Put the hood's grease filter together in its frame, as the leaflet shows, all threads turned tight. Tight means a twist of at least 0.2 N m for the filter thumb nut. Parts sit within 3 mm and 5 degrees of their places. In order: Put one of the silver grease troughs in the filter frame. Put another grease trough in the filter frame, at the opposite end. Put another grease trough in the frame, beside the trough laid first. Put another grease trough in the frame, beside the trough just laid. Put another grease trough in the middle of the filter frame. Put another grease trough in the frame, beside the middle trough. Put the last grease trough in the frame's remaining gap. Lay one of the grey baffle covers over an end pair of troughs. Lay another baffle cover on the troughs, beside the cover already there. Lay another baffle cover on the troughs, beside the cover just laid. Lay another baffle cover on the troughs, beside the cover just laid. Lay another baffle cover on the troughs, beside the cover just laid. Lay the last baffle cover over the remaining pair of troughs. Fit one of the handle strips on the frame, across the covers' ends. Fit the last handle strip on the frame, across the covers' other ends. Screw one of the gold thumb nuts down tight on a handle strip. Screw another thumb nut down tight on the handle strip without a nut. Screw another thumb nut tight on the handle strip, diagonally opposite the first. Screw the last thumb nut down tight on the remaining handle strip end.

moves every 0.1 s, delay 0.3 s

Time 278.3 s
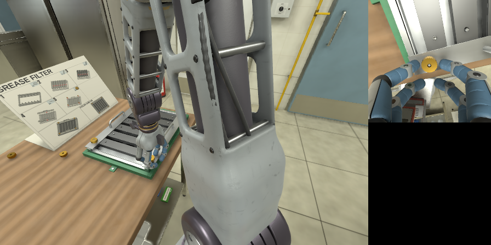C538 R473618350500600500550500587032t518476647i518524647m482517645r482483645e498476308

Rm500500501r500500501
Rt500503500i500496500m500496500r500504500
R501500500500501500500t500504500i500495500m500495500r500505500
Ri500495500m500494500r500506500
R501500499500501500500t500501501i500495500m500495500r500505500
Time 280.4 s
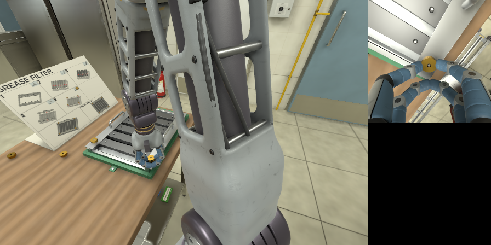C538 R470618348500600500599500515018t516483646i518517646m482505642r482495642e497476307

hold
R501500503501492500500t502523489i499467482m500476485r500524485
R502500503501484500500t500506498i500491497m500494497r500506497
R503499503500480501500t499500500i500500501m500500501r500500501
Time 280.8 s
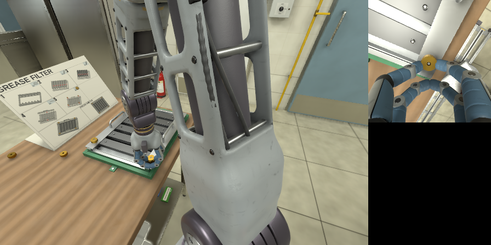C538 R469618348500600499600500509017t517483645i518516646m482505642r482495642e497476307

R503500503500480501500t499500500i500501500m500501500r500499500
R503500503500479500500t500500499
R503500502500480500500t500500499i500500499m500500499r500500499
R502500501500487500500t500498499i500502499m500502499r500498499
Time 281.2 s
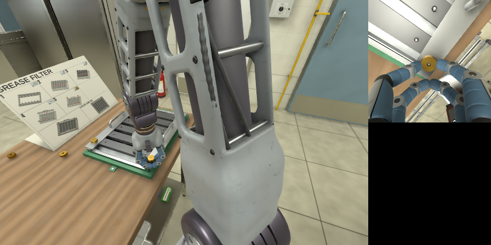C538 R470618348500600499596500529022t516481646i518518647m482506643r482494643e497475307

Rt501495500i500505500m500510502r500490502
Rt502494500i500505500m500513503r500487503
Rt502496501m500513504r500487504
Rt501500501m500509502
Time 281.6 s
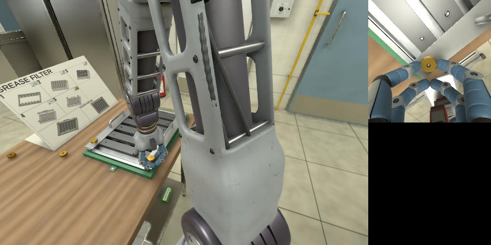C538 R471618349500600500587500549025t517478646i518520646m482508642r482492642e498476307

Rt500503500i500497500m500498501r500502501
Rt500506500i500493500
R499500500500501500500t500509500i500490500m500496500
Rt500509500i500496500m500495500r500505500
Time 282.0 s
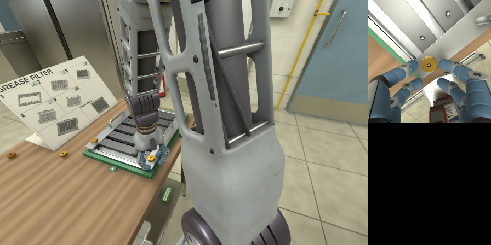C538 R471618349500600500587500549034t518474647i518524646m482522646r482479646e498476307

R499500500500501500500t500502500i500501500
R500500500500501500500t500511495i500480492m500482493r500518493
Rt500524487i500462479m500466480r500533480
R500500500500501500500t500533480i500452466m500459468r500541468
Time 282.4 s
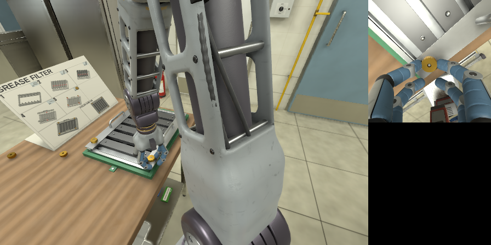C538 R471618349500600500587500548022t518481647i518519647m482516646r482484646e498476307

R499500500500509500500i500454467m500466474r500533474
R497500499500522500500t500534480i500452466m500466474r500534474
R495499499500532500500i500453467m500466475r500534475
R495499499500536500500
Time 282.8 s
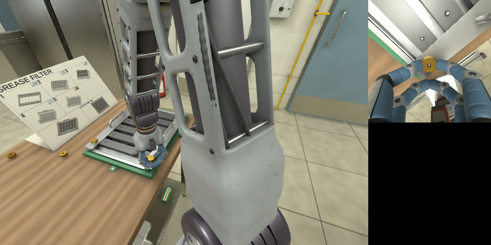C538 R471618349500600500589500547018t519483646i518517646m482505641r482495641e498476307

R495500500500537500500
R495500500500537500500
R496500501500529500500
R498500498500516499500
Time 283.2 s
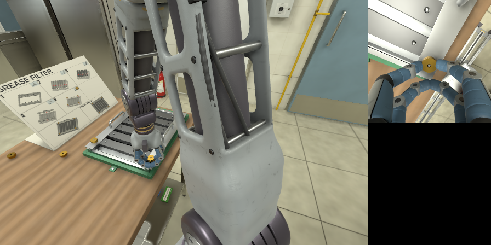C538 R469618348500600500600500505018t517483646i518517646m482505641r482495642e497476307

hold
hold
R500500496499500500500t499530482
hold
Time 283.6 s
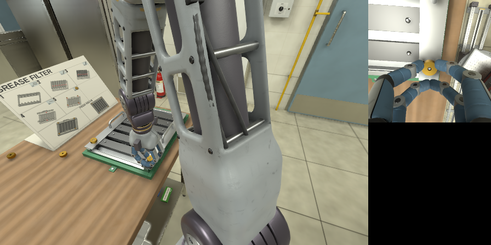C538 R468618349500600500596500473014t519485645i518516645m482505642r482495642e496476308

hold
Rt499523488i500463478m500473482r500527482
Rt500508497i500486495m500490495r500510495
Rt500499500i500499500m500499500r500501500
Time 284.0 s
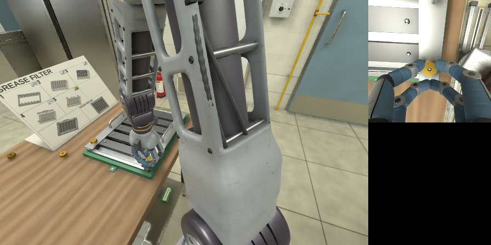C538 R468618350500600500596500472014t520485645i518515645m482505642r482495642e496476308

Ri500500499m500501500r500499500
R500500496i500499499
Rt499500499i500499499m500500499r500500499
Rt499499499i500500499m500502499r500498499
Rt499495500i500503500m500509502r500491502
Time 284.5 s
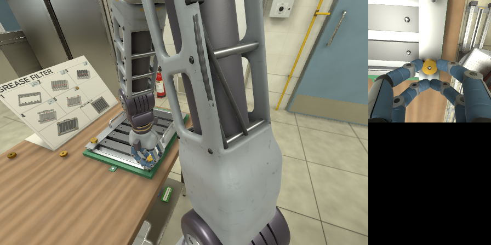C538 R468618349500600500596500472021t520482645i518519646m482507643r482493643e496476308

Rt499494501i500505500m500513503r500487503
Rt499493502m500513504r500487504
Rt500497501r500491503
R500500500500499500500t500501501i500501501m500505502
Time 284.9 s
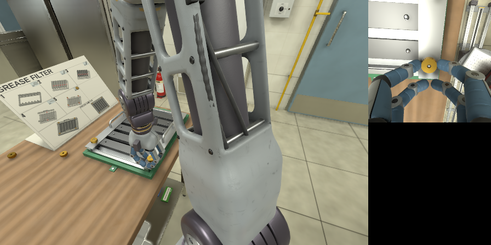C538 R468618348500600500596500472026t519478645i518521646m482512643r482489643e496476308

R500500500500498500500m500503501r500497501
R501500500500497500500t500502500r500498500
R501500500500497500500
R501500500500497500500
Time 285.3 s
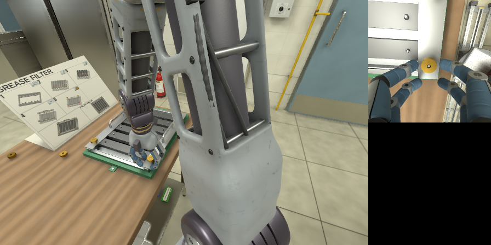C538 R468618348500600500596500473033t519475647i518524646m482522646r482478647e496476308

R500500500500497500500
hold
hold
R499500499t500502500i500497500m500498500r500502500
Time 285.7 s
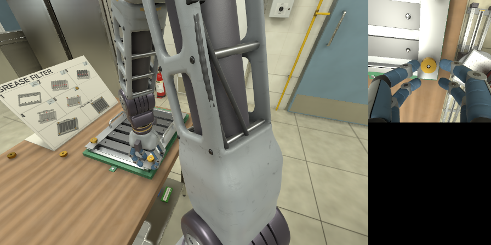C538 R468618348500600500597500477032t519476647i518524647m482523647r482476646e496476308

R499500499500501500500t500505500i500494500m500495500r500505500
R499500499t500505500m500495500
R500500500500501500500t500505500i500494500m500495500r500505500
R500500500500501500500t500501500i500494500m500495500r500505500
Ri500499499m500495500r500505500
